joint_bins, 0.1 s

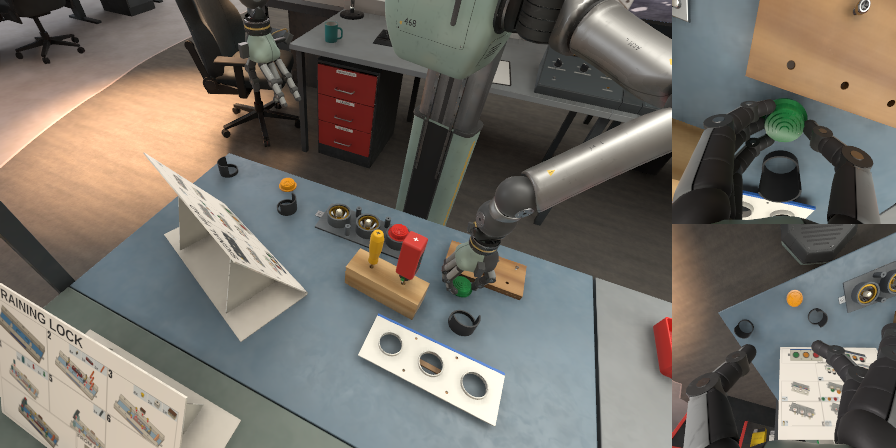R joints 129 53 -124 124 -76 17 66, 442 -276 317, 0 0 -100, 0 100 0, 65, tips 0 -42 145, 23 102 129, 0 40 147, -23 102 129. L joints 82 67 -122 110 -53 -15 71, 387 378 32, 1 -1 -100, -54 84 -1, 42, tips 0 31 145, 23 -18 146, 0 -29 146, -23 -18 147. Torso joints 834. Base. Camera 965 475 759, -50 -46 -73, -69 72 2

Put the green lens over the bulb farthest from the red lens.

128 128 128 128 128 128 128 131 128 128 128 128 128 128 128 128 128 128 128 128 133 128 131 135 119 129 132 55 128 128 128 128 128 128 128 128 128 128 128 128 128 128 128 128
